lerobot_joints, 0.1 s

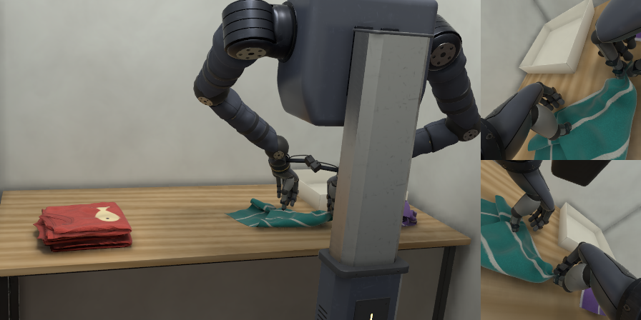R joints 28 47 -85 109 -12 -73 103, 405 -205 55, 10 -3 -99, 96 -26 11, 0, tips 14 34 125, 21 48 125, 4 50 125, -13 47 122, -28 49 110. L joints 63 1 -117 63 39 -28 57, 506 -103 41, -3 2 -100, -71 71 3, 40, tips 15 -19 124, 21 -74 125, 4 -75 125, -13 -75 122, -28 -77 109. Torso joints 861. Base. Camera -1078 632 610, 91 -33 -24, -32 -95 7
{"right_j1.pos": 27.6, "right_j2.pos": 46.6, "right_j3.pos": -85.0, "right_j4.pos": 109.1, "right_j5.pos": -11.9, "right_j6.pos": -72.6, "right_j7.pos": 103.2, "right_grip.pos": 0, "right_thumb_x.pos": 13.7, "right_thumb_y.pos": 34.1, "right_thumb_z.pos": 125.3, "right_index_x.pos": 20.6, "right_index_y.pos": 48.1, "right_index_z.pos": 124.8, "right_middle_x.pos": 4.0, "right_middle_y.pos": 50.4, "right_middle_z.pos": 125.5, "right_ring_x.pos": -13.0, "right_ring_y.pos": 47.4, "right_ring_z.pos": 121.8, "right_little_x.pos": -27.9, "right_little_y.pos": 49.4, "right_little_z.pos": 109.5, "left_j1.pos": 62.8, "left_j2.pos": 1.0, "left_j3.pos": -117.1, "left_j4.pos": 63.1, "left_j5.pos": 38.7, "left_j6.pos": -27.9, "left_j7.pos": 56.7, "left_grip.pos": 41, "left_thumb_x.pos": 14.9, "left_thumb_y.pos": -19.4, "left_thumb_z.pos": 124.4, "left_index_x.pos": 20.9, "left_index_y.pos": -73.9, "left_index_z.pos": 125.2, "left_middle_x.pos": 3.9, "left_middle_y.pos": -74.5, "left_middle_z.pos": 125.0, "left_ring_x.pos": -12.5, "left_ring_y.pos": -74.8, "left_ring_z.pos": 121.7, "left_little_x.pos": -27.7, "left_little_y.pos": -77.0, "left_little_z.pos": 109.5, "t1.pos": 860.7, "forward.pos": 0.0, "left.pos": 0.0, "turn_left.pos": 0.0}

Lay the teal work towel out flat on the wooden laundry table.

{"right_j1.pos": 27.6, "right_j2.pos": 46.6, "right_j3.pos": -85.0, "right_j4.pos": 109.1, "right_j5.pos": -11.9, "right_j6.pos": -72.6, "right_j7.pos": 103.2, "right_grip.pos": 0, "right_thumb_x.pos": 16.5, "right_thumb_y.pos": 52.9, "right_thumb_z.pos": 119.3, "right_index_x.pos": 19.8, "right_index_y.pos": 39.8, "right_index_z.pos": 121.2, "right_middle_x.pos": 4.4, "right_middle_y.pos": 46.1, "right_middle_z.pos": 123.7, "right_ring_x.pos": -13.0, "right_ring_y.pos": 47.5, "right_ring_z.pos": 121.7, "right_little_x.pos": -27.8, "right_little_y.pos": 49.4, "right_little_z.pos": 109.5, "left_j1.pos": 61.5, "left_j2.pos": 0.3, "left_j3.pos": -117.2, "left_j4.pos": 60.8, "left_j5.pos": 38.3, "left_j6.pos": -26.7, "left_j7.pos": 56.3, "left_grip.pos": 42, "left_thumb_x.pos": 15.0, "left_thumb_y.pos": -18.7, "left_thumb_z.pos": 124.2, "left_index_x.pos": 20.9, "left_index_y.pos": -73.9, "left_index_z.pos": 124.9, "left_middle_x.pos": 3.9, "left_middle_y.pos": -74.1, "left_middle_z.pos": 125.4, "left_ring_x.pos": -12.6, "left_ring_y.pos": -74.4, "left_ring_z.pos": 121.7, "left_little_x.pos": -27.6, "left_little_y.pos": -76.8, "left_little_z.pos": 109.5, "t1.pos": 860.7, "forward.pos": 0.0, "left.pos": 0.0, "turn_left.pos": 0.0}
